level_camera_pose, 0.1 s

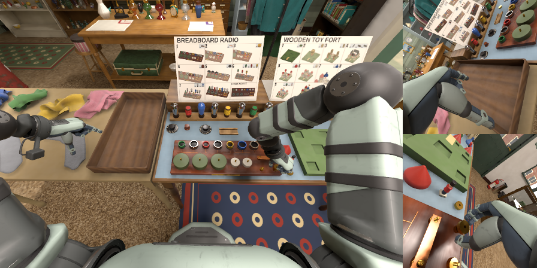R 310 584 261, 0 100 0, 90 0 -44, 33, tips 12 16 105, 20 63 105, 6 61 105, -9 35 50. L -380 423 283, 0 100 0, -52 0 -86, 61, tips 12 11 103, 13 -89 104, 5 -36 62, -9 -34 55. Base. Camera 1398, 0 80 59, 100 0 0
R578646315500600500590500456033t500500500i500500500m500500500r500500500 L405606321500600500448500414061t500500500i500500500m500500500r500500500 B500500500

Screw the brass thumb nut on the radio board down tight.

R578646315500600500600500501033t501500500i500500501m500501500r500500503 Li500499500
